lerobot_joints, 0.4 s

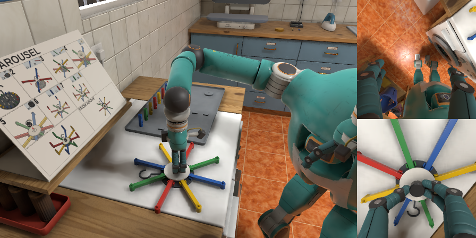R joints 112 75 -79 105 -81 87 167, 511 -236 43, 0 -1 -100, 38 92 -1, 23, tips 0 -21 145, 12 19 146, -12 20 146. L joints 117 64 -43 124 -59 112 6, 346 136 206, 0 0 -100, 0 -100 0, 126, tips 0 75 145, 12 -74 147, -12 -74 147. Torso joints 383. Base. Camera 807 272 589, -43 -73 -54, -86 51 -1
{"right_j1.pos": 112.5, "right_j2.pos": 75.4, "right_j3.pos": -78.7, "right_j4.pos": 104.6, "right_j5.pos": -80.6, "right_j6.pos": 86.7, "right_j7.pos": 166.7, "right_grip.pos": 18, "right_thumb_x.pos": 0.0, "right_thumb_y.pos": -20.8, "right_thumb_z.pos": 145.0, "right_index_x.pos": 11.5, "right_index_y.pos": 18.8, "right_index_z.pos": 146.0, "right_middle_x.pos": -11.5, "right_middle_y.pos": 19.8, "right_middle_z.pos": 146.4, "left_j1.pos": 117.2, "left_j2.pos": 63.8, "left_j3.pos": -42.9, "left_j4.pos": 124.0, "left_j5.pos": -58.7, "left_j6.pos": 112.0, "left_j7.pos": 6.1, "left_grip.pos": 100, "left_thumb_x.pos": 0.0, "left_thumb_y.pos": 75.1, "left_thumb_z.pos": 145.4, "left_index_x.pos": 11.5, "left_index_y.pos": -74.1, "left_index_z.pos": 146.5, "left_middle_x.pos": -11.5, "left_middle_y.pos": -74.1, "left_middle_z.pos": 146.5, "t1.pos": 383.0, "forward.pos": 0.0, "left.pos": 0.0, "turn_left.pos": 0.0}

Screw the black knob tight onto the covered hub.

{"right_j1.pos": 112.6, "right_j2.pos": 75.5, "right_j3.pos": -77.9, "right_j4.pos": 104.6, "right_j5.pos": -80.7, "right_j6.pos": 87.4, "right_j7.pos": 133.8, "right_grip.pos": 25, "right_thumb_x.pos": 0.0, "right_thumb_y.pos": -24.4, "right_thumb_z.pos": 145.1, "right_index_x.pos": 11.5, "right_index_y.pos": 22.5, "right_index_z.pos": 146.0, "right_middle_x.pos": -11.5, "right_middle_y.pos": 23.3, "right_middle_z.pos": 146.5, "left_j1.pos": 117.6, "left_j2.pos": 63.8, "left_j3.pos": -42.8, "left_j4.pos": 123.8, "left_j5.pos": -58.5, "left_j6.pos": 112.2, "left_j7.pos": 6.2, "left_grip.pos": 100, "left_thumb_x.pos": 0.0, "left_thumb_y.pos": 75.1, "left_thumb_z.pos": 145.4, "left_index_x.pos": 11.5, "left_index_y.pos": -74.1, "left_index_z.pos": 146.5, "left_middle_x.pos": -11.5, "left_middle_y.pos": -74.1, "left_middle_z.pos": 146.5, "t1.pos": 381.4, "forward.pos": 0.0, "left.pos": -0.1, "turn_left.pos": 0.0}
